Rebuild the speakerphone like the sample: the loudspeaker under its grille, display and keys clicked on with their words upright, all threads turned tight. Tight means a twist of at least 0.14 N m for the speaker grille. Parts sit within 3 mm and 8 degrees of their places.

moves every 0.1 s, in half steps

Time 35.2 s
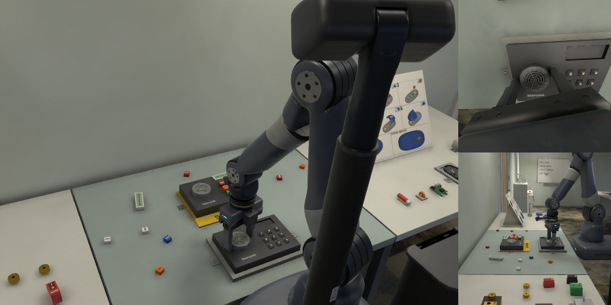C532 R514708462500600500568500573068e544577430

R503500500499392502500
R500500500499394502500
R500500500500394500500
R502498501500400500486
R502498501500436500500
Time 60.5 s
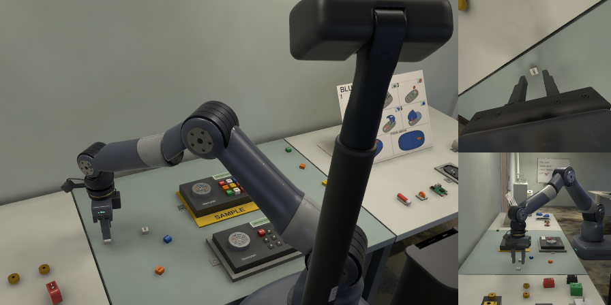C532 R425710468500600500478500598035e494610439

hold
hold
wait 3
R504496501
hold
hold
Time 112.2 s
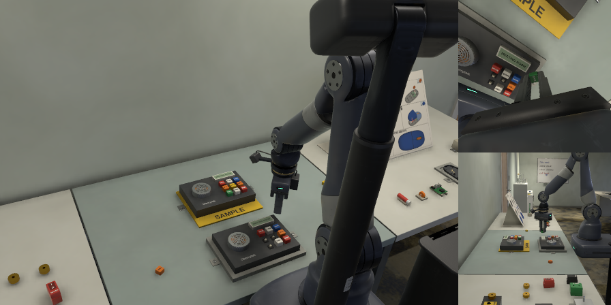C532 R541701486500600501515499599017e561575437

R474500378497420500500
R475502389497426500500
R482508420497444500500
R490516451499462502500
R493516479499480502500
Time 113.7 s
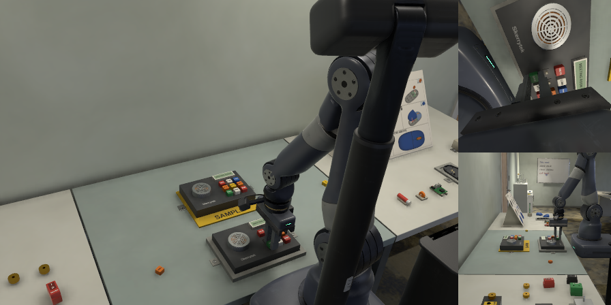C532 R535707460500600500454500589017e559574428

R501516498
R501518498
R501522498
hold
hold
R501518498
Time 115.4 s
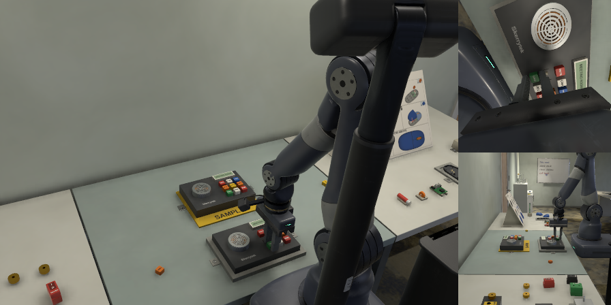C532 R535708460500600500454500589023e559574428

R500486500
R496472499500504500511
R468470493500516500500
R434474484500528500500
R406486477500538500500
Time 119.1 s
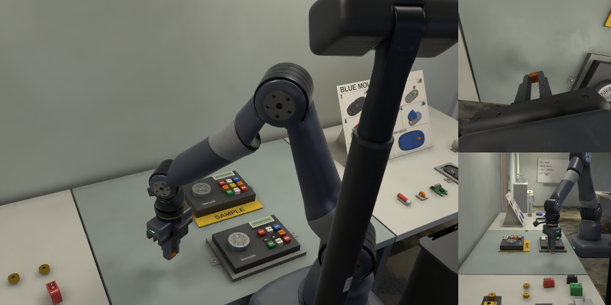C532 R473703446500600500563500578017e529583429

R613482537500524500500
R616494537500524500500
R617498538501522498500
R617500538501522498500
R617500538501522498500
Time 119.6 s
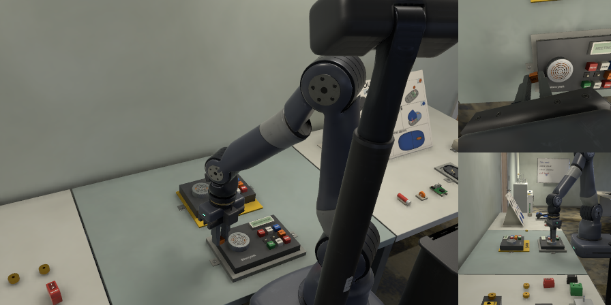C532 R504701456499600500578501562017e549576428

R614500539501522498500
R610502538501522498500
R599504532500520500500
R567512522501514498500
R536518513500508497500
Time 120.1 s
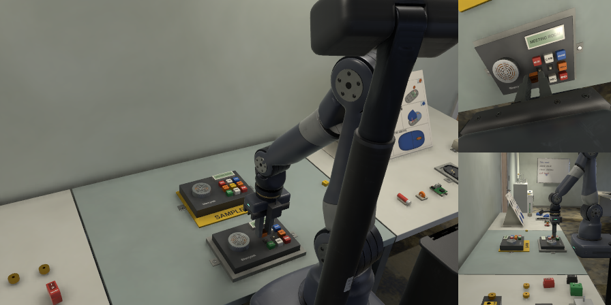C532 R530702464499600500588501547017e561574426

R515514507500504497500
hold
hold
hold
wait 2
R502502504
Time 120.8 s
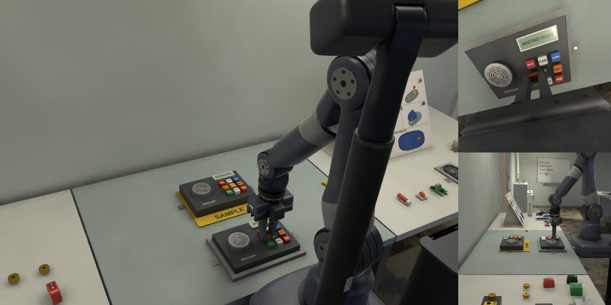C532 R532704465500600500589500545017e560574428

hold
hold
hold
R498506499
R498514499
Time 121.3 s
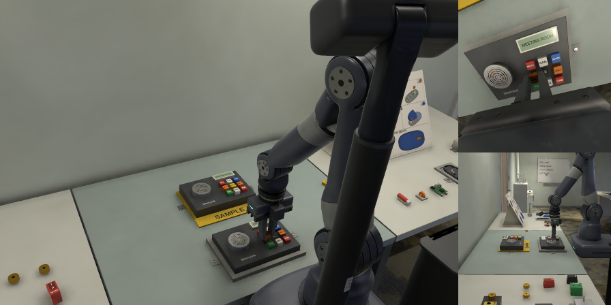C532 R532705466500600500589500545017e559574429

R501518498
R501516498
R500516500
R502516501
R502520501
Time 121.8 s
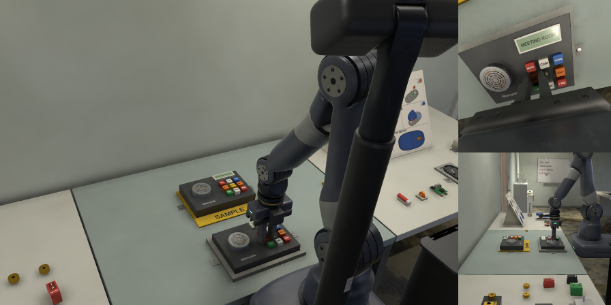C532 R532708465500600500589500545017e556575433

R502524501
R502526501
R502524501500500500500
hold
hold
R502510501
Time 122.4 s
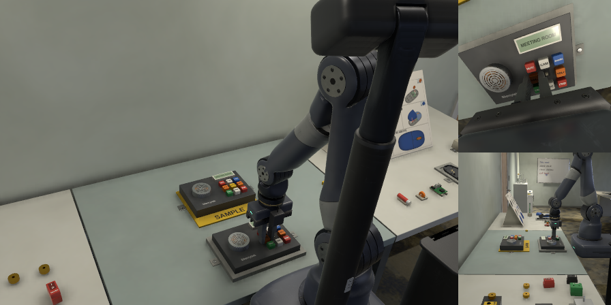C532 R532708465500600500589500545018e556575433

R502498501
R502496501
hold
hold
R500496500500500500510
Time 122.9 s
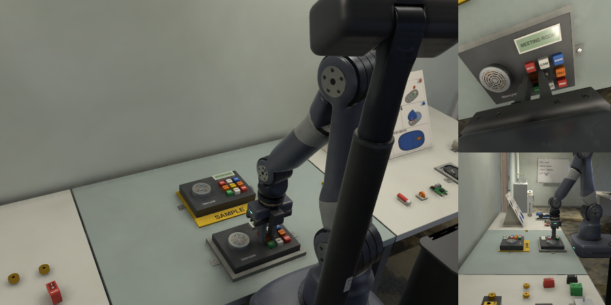C532 R532708466500600500589500545019e556575433

R500496500500500500506
hold
hold
R503490500
R502474501
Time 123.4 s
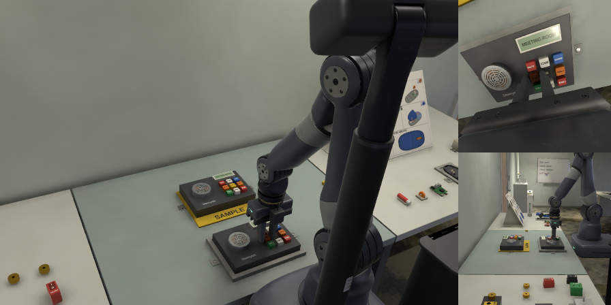C532 R532706466500600500589500545024e557575432

R515468520500498500511
R538472552500496500500
R558482581500494500500
R572494597500492500500
R578500604500490500500
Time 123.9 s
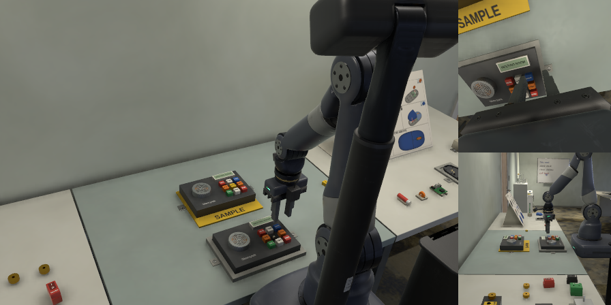C532 R546701484500600500587501550035e562575433

R580500608500490500500
R579500607500490500500
R577502606501490498500
R579502607501490498500
R580500608501490498500
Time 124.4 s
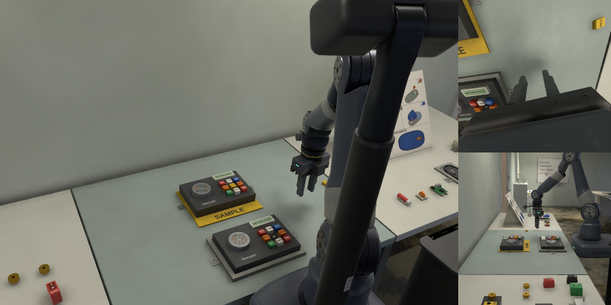C532 R567701513499600499582501558035e567580453

R579500607501492498500
R579502607501492498500
R574510601501492498500
R569524594503492500500
R553536572502492501500
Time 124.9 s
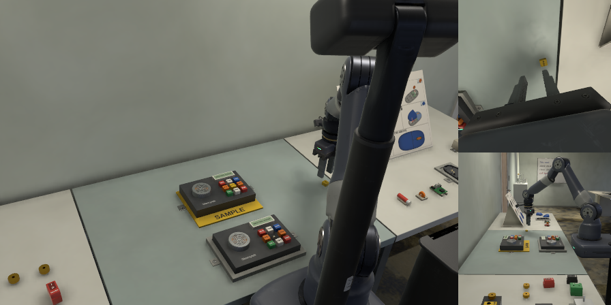C532 R588704540499600500577501564035e577592472

R527540537500494500500
R509532515
R502516504
hold
R500498497
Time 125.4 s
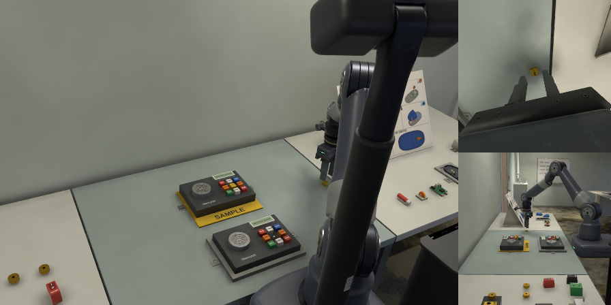C532 R590710543500600499576501566035e579598479

hold
R500506500
R502518501500504500500
R502528501
R500530500
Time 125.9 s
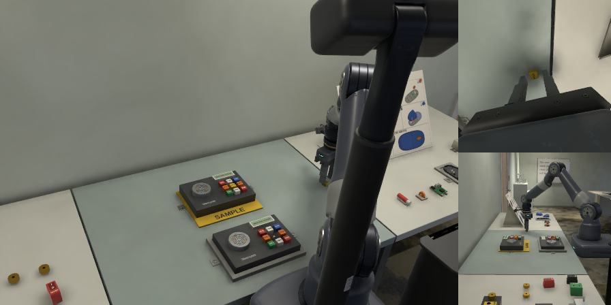C532 R590714544500600499577501564035e579600480

R500524497
hold
R500500497501500498479
hold
hold
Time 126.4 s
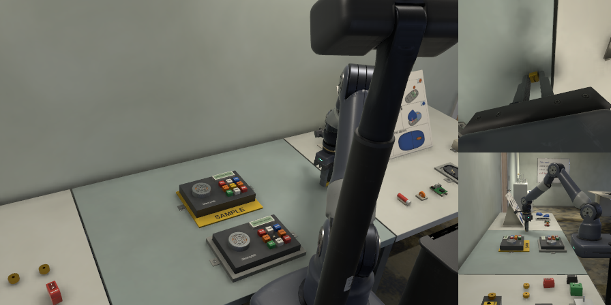C532 R590717544500600500577500564021e579601481

R500500500
hold
hold
R500490497500504500500
R500474497500508500500
R491452485500522500500
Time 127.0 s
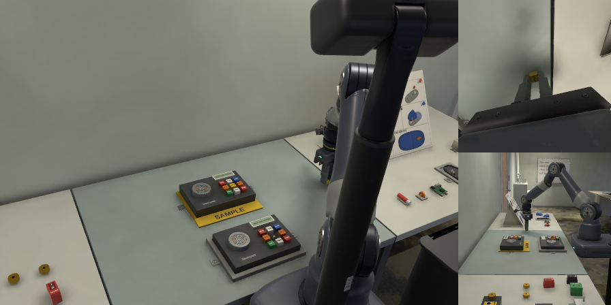C532 R590713543500600500580500560018e579600480

R477432464500540500500
R458434437500554500500
R441452413500562500500
R430474397500564500500
R429490393500564500500
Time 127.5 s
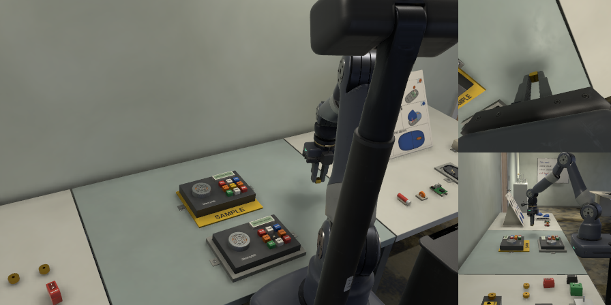C532 R575700523501600501599499511018e572585462

R427498392499566502500
R429500393499566502500
R429500393500568500500
R429500393500566500500
R429500393499566502500
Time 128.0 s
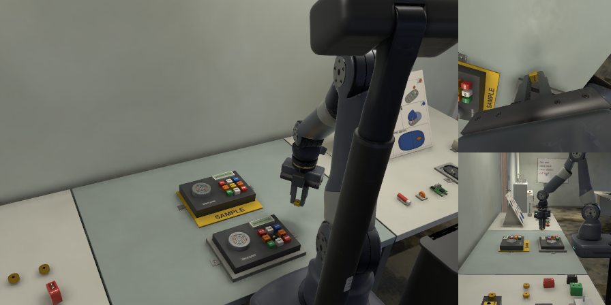C532 R555700494501600501587500451018e565577442

R430500395499566502500
R430500397499564502500
R434500403499560502500
R451506426499548502500
R470516454497534500500
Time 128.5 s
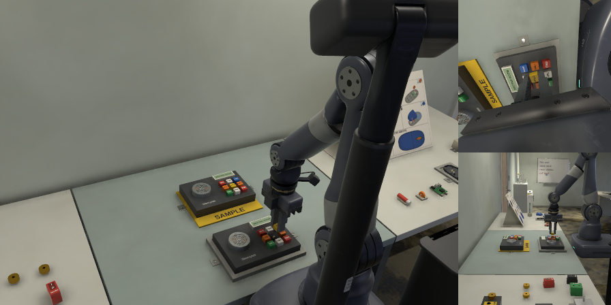C532 R539701469500600501551500414018e563574427

R485518480497520500500
hold
hold
hold
R500506503
R502510504
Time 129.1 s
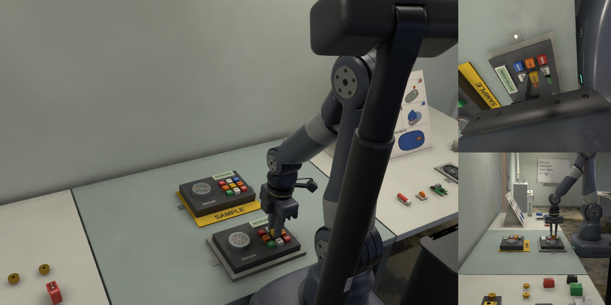C532 R538704468500600500545500411018e561574429

R502510504
R502506501
hold
R502502501502500501510
R502500501502500501504
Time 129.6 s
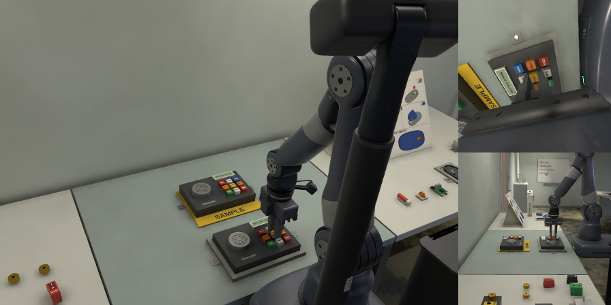C532 R538706469500600500546500411018e560574431

hold
hold
hold
R500492500
R500486500
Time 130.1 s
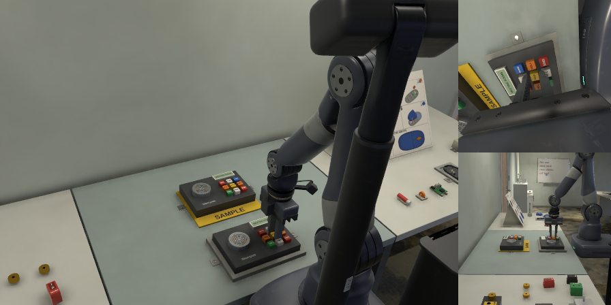C532 R538705469500600500546500411022e561574430

R501490498
R501496498
hold
hold
R500500500500502500478
hold
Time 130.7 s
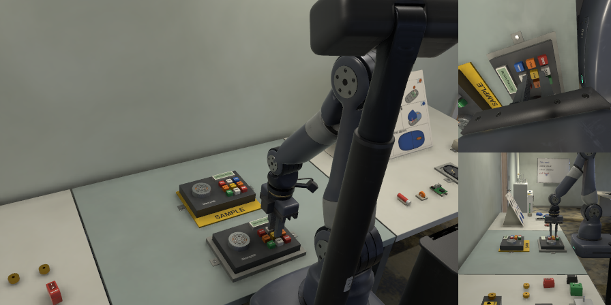C532 R538704469500600500545500411017e561574429

hold
hold
hold
hold
R502502501
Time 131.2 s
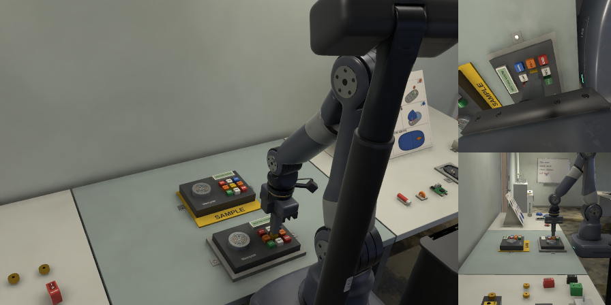C532 R538704469500600500545500411000e561574429

R502508501
R502514501
R501516498
R501518498
R501524498
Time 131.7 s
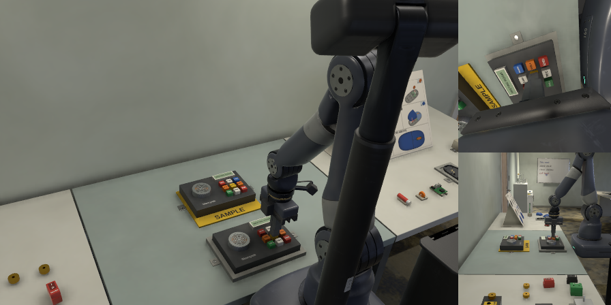C532 R538706469499600501545501411000e560574431

R501526498
hold
hold
R501512498
R500492500498500499540
R500460500498500499540
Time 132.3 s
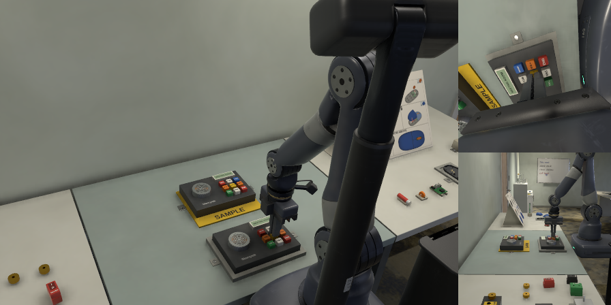C532 R538704469500600500545500411007e561574430

R500426500500498500540
R501402498500498500540
R502398501500500500540
R502418501500500500540
R500448500500500500540
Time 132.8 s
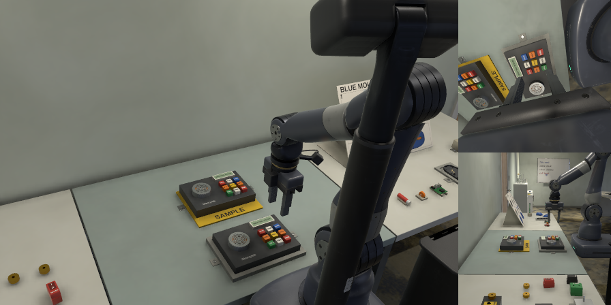C532 R538681469500600501545501411052e572573410

R500474500500500500532
hold
hold
hold
hold
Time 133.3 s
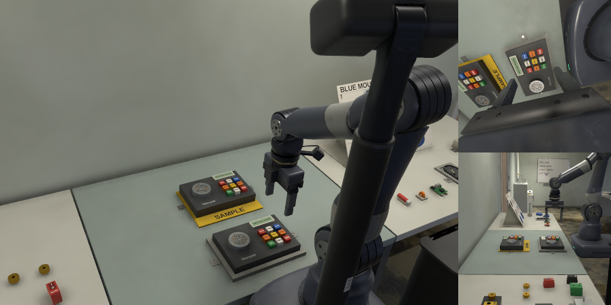C532 R538679469500600501545500411080e574573408

hold
hold
hold
hold
hold
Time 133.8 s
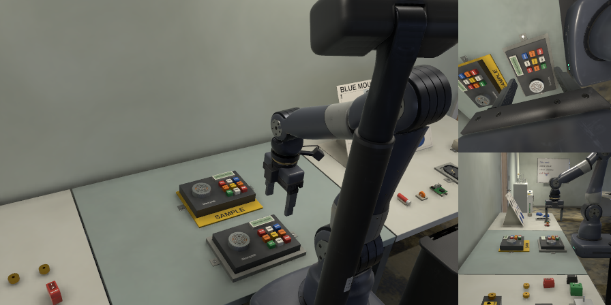C532 R538679469500600501545500411080e574573408

hold
hold
hold
hold
hold
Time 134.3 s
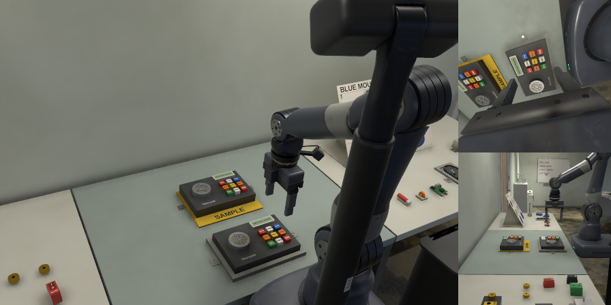C532 R538679469500600501545500411080e574573408

done
